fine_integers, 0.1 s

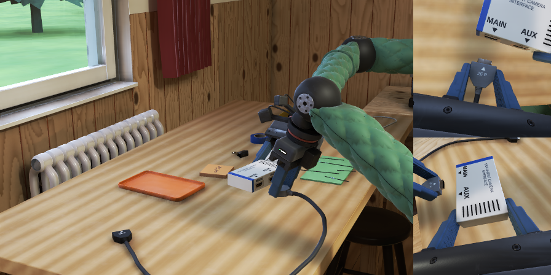R 492 619 109, 10 80 -59, 99 -12 0, 70. L 411 708 111, 37 -3 -93, -5 -100 1, 37. Camera -146 1664 539, 59 -76 -28, -79 -61 -2
49226,61885,10925,-17670,-15675,-9026,6973,41079,70780,11053,30664,-733,5880,3676

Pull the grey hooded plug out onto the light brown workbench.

49892,61711,10916,-17392,-15904,-8867,5987,41868,70850,10613,30701,-539,5930,49
